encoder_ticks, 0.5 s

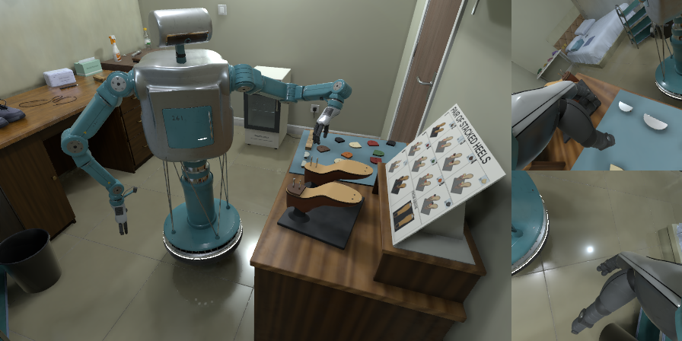R joints 31 51 -116 77 -15 -32 113, 108 -384 426, -49 -14 -86, 86 4 -50, 96, tips 15 -12 123, 21 106 124, 4 106 125. L joints -35 51 72 98 103 -99 -71, 251 563 881, 2 -1 -100, -65 76 -2, 61, tips 15 -9 125, 24 -85 126, 7 -85 125. Torso joints 219. Base. Camera 1329 40 1476, -82 17 -55, 20 98 1
2397,2626,724,2928,1882,1686,3333,96,15,-12,123,21,106,124,4,106,125,1654,2626,2864,3157,3223,917,1238,61,15,-9,125,24,-85,126,7,-85,125,219,0,0,2048

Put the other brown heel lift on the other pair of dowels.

2396,2624,724,2926,1882,1688,3334,96,15,-12,123,21,106,124,4,106,125,1546,2689,2813,2846,3213,795,687,62,15,-9,125,24,-85,126,7,-85,125,220,0,0,2048
